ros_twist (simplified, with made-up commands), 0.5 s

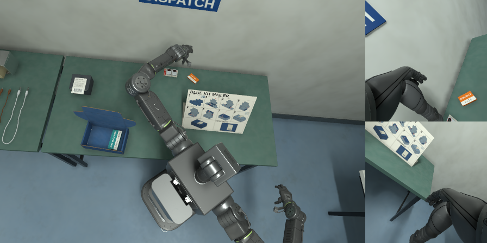R 417 -330 954, 3 2 -100, 74 67 3, 75, tips 13 -5 104, 18 83 105, 3 83 105, -10 84 102, -23 81 90. L 439 606 1112, 16 7 -98, -91 -37 -17, 79, tips 12 7 104, 18 -84 106, 4 -85 105, -11 -86 102, -23 -85 87. Base. Camera -186 10 2227, 30 23 -93, 81 -58 12

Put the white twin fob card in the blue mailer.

right_twist: {linear: {x: 0.001, y: 0.000, z: 0.000}, angular: {x: 0.00, y: 0.00, z: 0.00}}
right_gripper: {position: 0.075}
right_thumb: {thumb_x: 0.000, thumb_y: 0.000, thumb_z: 0.000}
right_index: {index_x: 0.000, index_y: 0.000, index_z: 0.000}
right_middle: {middle_x: 0.000, middle_y: 0.000, middle_z: 0.000}
right_ring: {ring_x: 0.000, ring_y: 0.000, ring_z: 0.000}
right_little: {little_x: 0.000, little_y: 0.000, little_z: 0.000}
left_twist: {linear: {x: -0.026, y: 0.148, z: -0.163}, angular: {x: -0.09, y: 0.14, z: 0.47}}
left_gripper: {position: 0.079}
left_thumb: {thumb_x: 0.000, thumb_y: 0.000, thumb_z: 0.000}
left_index: {index_x: 0.000, index_y: 0.000, index_z: 0.000}
left_middle: {middle_x: 0.000, middle_y: 0.000, middle_z: 0.000}
left_ring: {ring_x: 0.000, ring_y: 0.000, ring_z: 0.000}
left_little: {little_x: 0.000, little_y: 0.000, little_z: 0.000}
cmd_vel: {linear: {x: 0.000, y: 0.000}, angular: {z: 0.000}}
